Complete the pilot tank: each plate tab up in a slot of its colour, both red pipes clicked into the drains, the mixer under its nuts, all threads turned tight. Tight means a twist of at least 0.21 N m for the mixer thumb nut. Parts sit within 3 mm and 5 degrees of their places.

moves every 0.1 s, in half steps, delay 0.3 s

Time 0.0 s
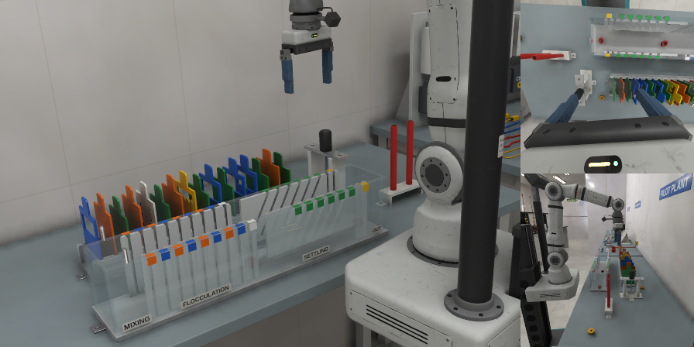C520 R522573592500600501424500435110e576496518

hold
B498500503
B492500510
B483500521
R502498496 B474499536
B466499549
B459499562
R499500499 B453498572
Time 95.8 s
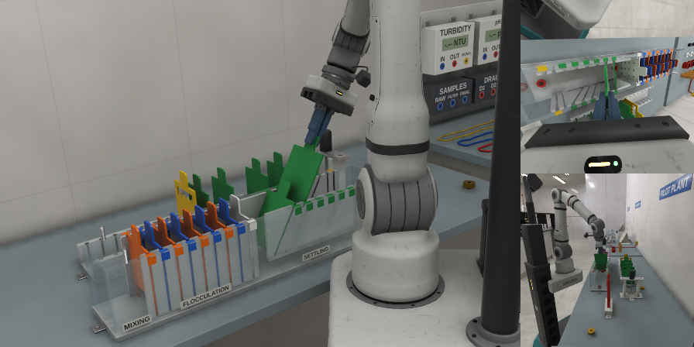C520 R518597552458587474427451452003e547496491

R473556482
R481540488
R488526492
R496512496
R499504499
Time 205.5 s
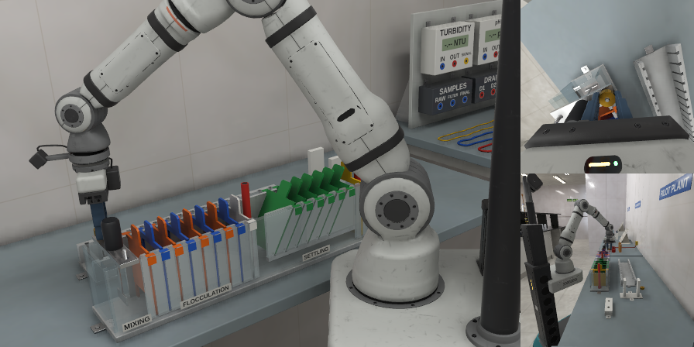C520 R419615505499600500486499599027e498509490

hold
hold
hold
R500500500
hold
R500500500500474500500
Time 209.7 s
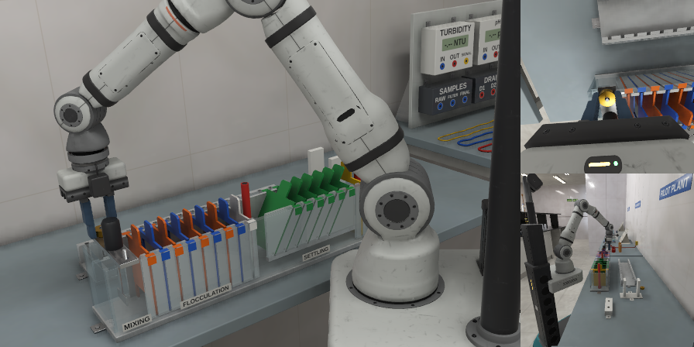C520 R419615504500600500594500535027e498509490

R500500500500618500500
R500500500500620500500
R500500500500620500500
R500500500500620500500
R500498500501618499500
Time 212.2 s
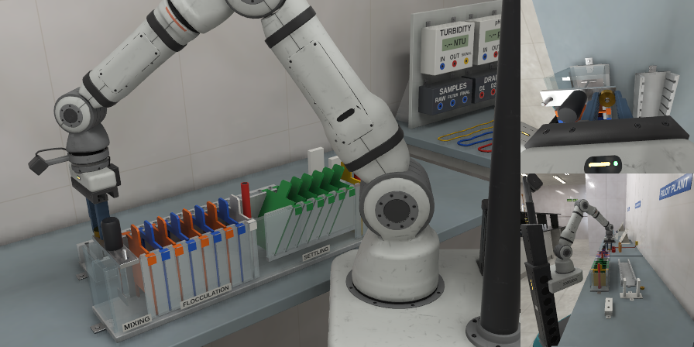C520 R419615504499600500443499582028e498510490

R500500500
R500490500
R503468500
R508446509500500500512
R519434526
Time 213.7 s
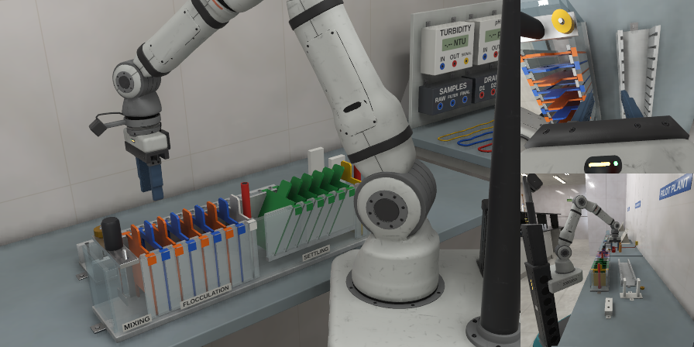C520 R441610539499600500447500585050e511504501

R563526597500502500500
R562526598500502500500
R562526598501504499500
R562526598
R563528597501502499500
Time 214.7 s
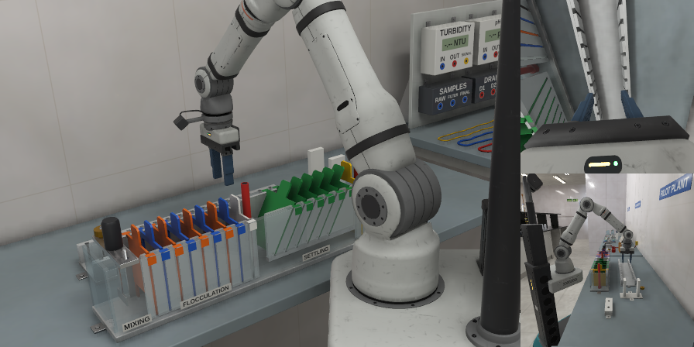C520 R473623588500600499451500587050e516512526

R563526597
R562526598500504500500
R562528598
R562528598
R557524586501502499500
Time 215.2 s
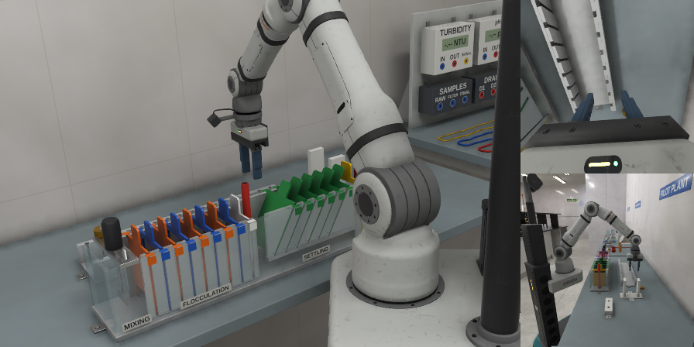C520 R488630612499600500453500588050e520521542

R546520572
R530512548
R516506523
hold
hold
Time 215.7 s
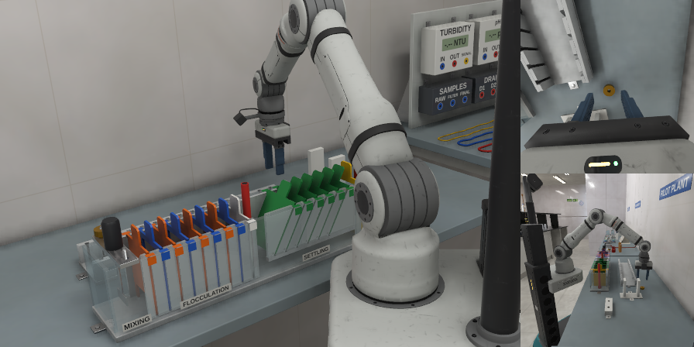C520 R501636632500600500454500589050e525532555

R501520499
R503542497
R506556497
R506552497
R504532499
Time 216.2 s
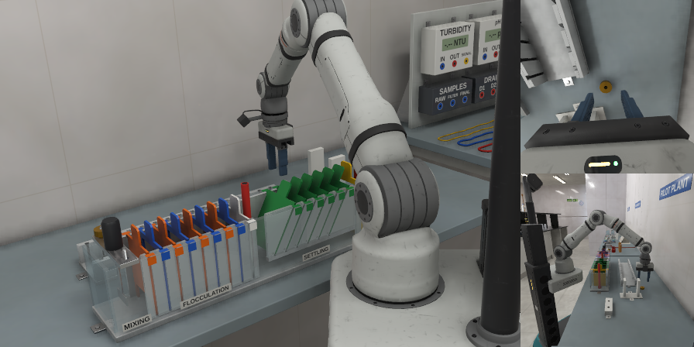C520 R502640633500600500454500589050e525534557

hold
hold
hold
R500518500
R499534499500502500460
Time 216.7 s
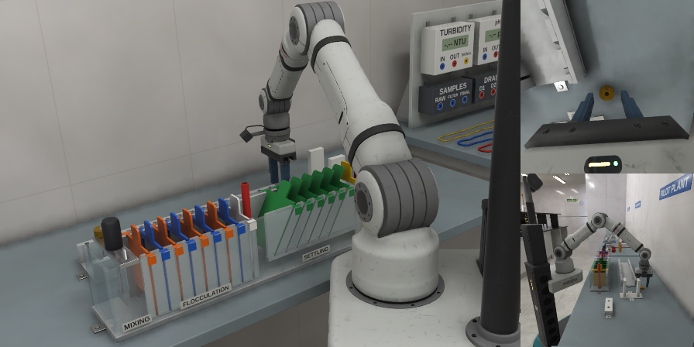C520 R503647633500600500454500589050e524537559

R500530497500502500460
R500510500500500500460
R501500499500500500460
R500500500
hold
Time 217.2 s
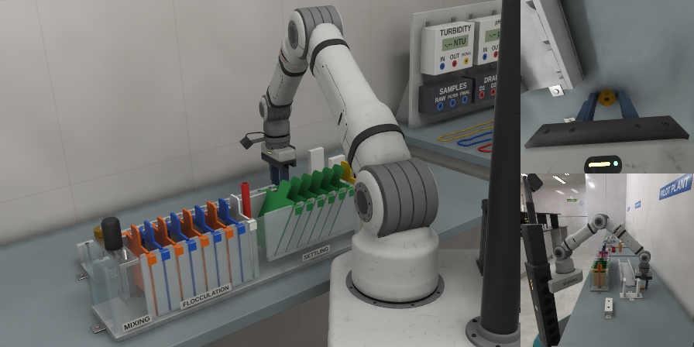C520 R503651632500600500455500589031e524539560

R500496500
R499472499500496500500
R499442496500490500500
R495422488500478500500
R491418481500468500500
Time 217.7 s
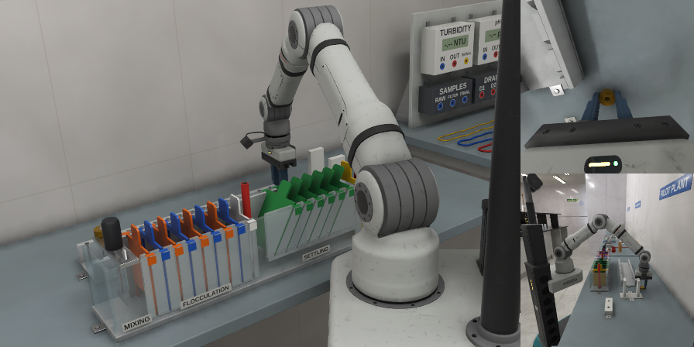C520 R503650632500600500454500589027e524538560

R487420477500462500500
R488422475500460500500
R488422475500460500500
R490424477499460501500
R490424477499460501500
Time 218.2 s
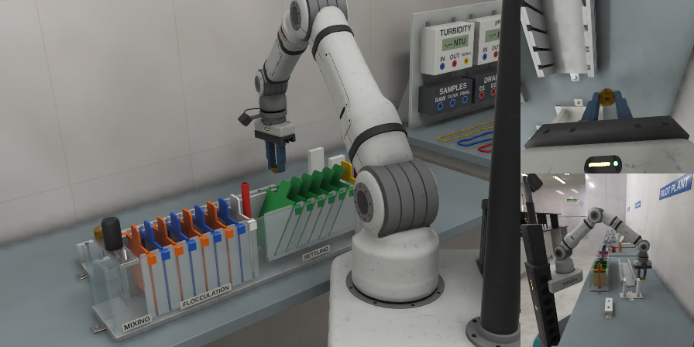C520 R501630628500600501432500574027e525527551

R490424477500460500500
R487428474500460500500
R486432470500460500500
R485440465499460499500
R481448461499460499500
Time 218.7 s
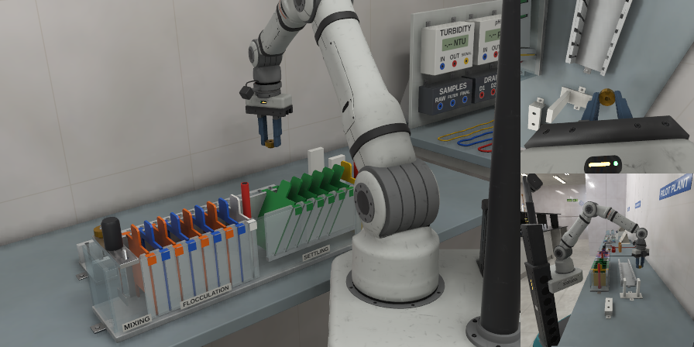C520 R498611622500600501411499546027e527518541

R478458455500460500500
R477466448499460501500
R474474442499460501500
R470482438500460500500
R468492432500460500500
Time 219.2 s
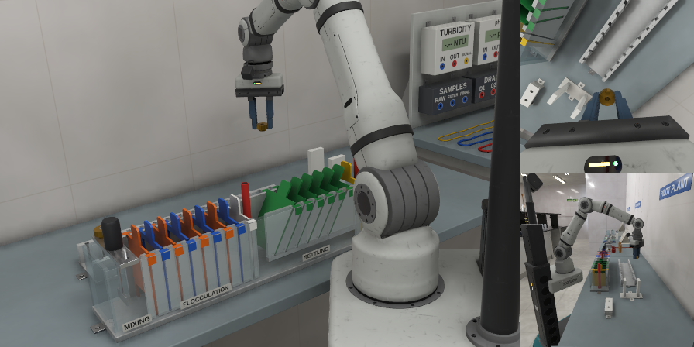C520 R493599611500600501401500512027e527511530

R468496426500460500500
R468498426499460501500
R467498428499462501500
R467500428499460499500
R468500426499460499500
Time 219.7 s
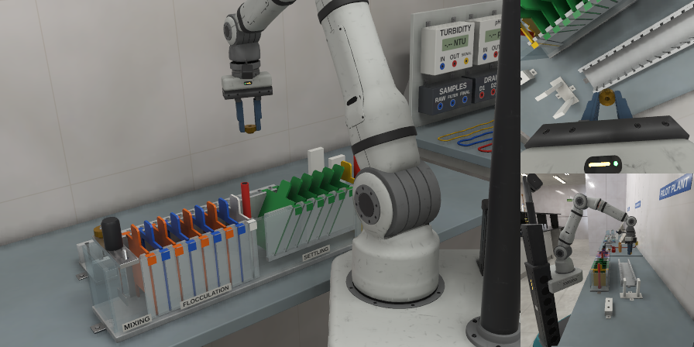C520 R485597594500600501403500477027e527505518

R468498426500460500500
R467498428499460501500
R465498426499460501500
R465500426499460501500
R468500426500460500500
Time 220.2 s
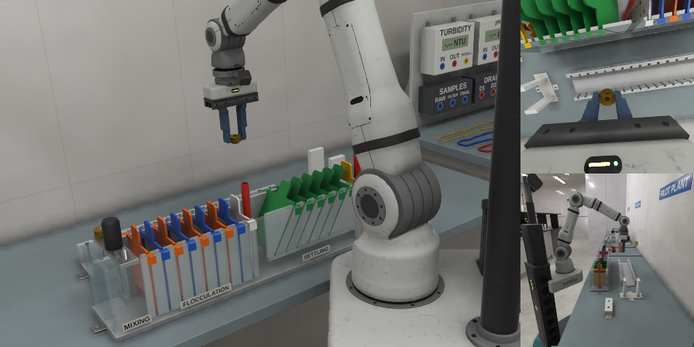C520 R477597576500600501417501445027e528501508

R468498426500460500500
R467498428500460500500
R467498428499460501500
R468500426497460500500
R468500426499462501500
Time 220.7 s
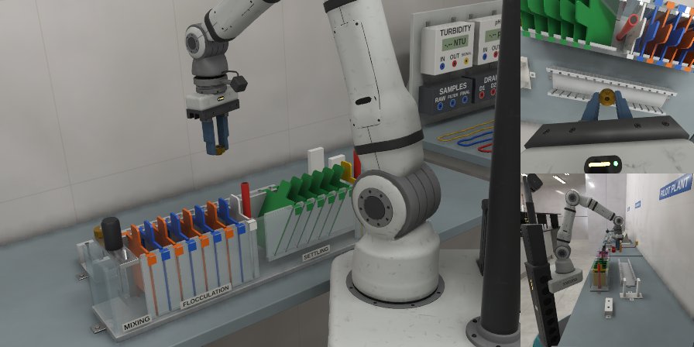C520 R468597557500600501441501419027e529499499

R467500428500460500500
R467498428500460500500
R467498428500460500500
R468500426499460501500
R468500426499460501500
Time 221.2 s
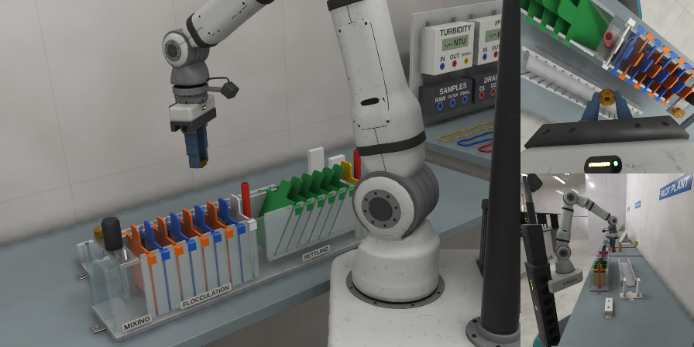C520 R460597539500600501472501404027e530498493

R465500426497460500500
R465500426499460499500
R467500428500460500500
R468498426499460501500
R468498426499460501500
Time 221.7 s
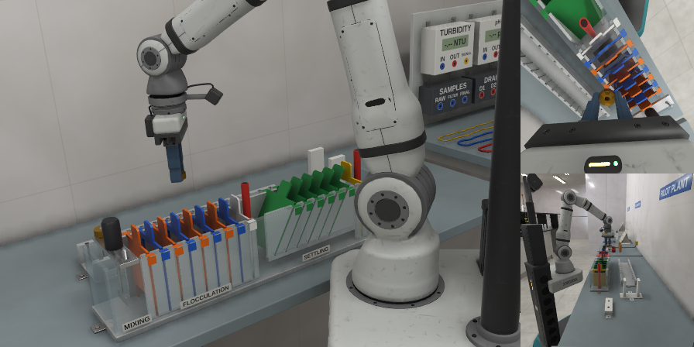C520 R451597520501600500507500400027e528498489

R467500428499460501500
R467500428500460500500
R467500428500460500500
R468502429499460499500
R469506433497460500500
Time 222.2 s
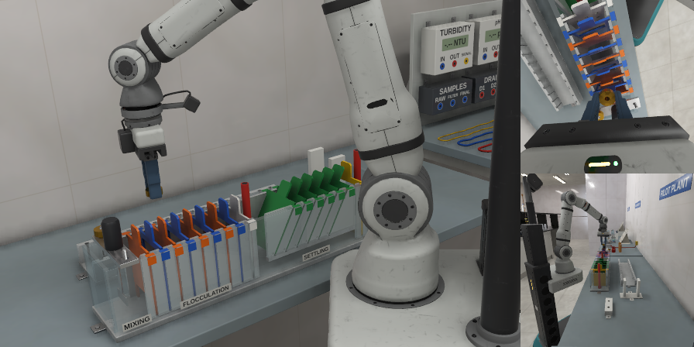C520 R443597502500600501541501409027e525498486

R472512439499460501500
R477522448499460501500
R482530457499462501500
R487536471500468500500
R494534484500476500500
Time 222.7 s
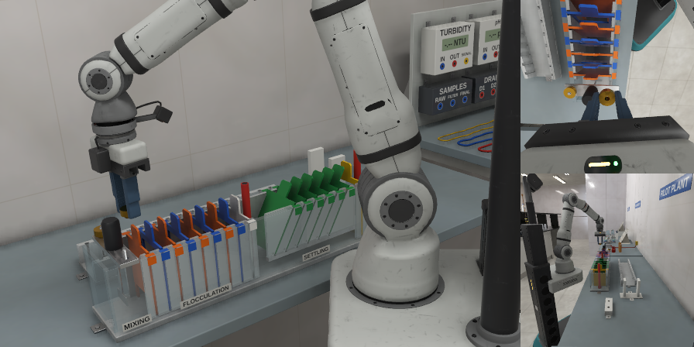C520 R436600485500600501570500429027e518500482

R497520494500486500500
hold
hold
R503506500501486501500
R504512502501470501500
